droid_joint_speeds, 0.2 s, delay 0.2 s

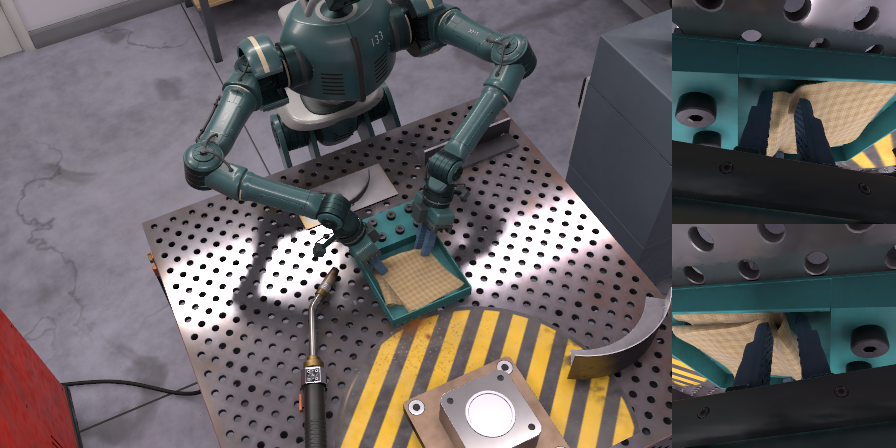R joints 93 44 -102 95 -85 54 -44, 538 -140 878, 23 37 -90, -97 -1 -25, 22. L joints 104 16 -117 86 -78 42 -26, 537 -28 878, 24 -38 -89, 97 1 26, 22. Torso joints 333. Base. Camera 1464 -525 2322, -59 19 -79, 40 92 -8

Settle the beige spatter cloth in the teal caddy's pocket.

[0.06, -0.08, 0.08, -0.19, 0.13, 0.13, -0.12, 0.80, 0.01, -0.02, 0.12, -0.19, 0.15, 0.16, -0.20, 0.80, 0.000, 0.000, 0.000, 0.00]
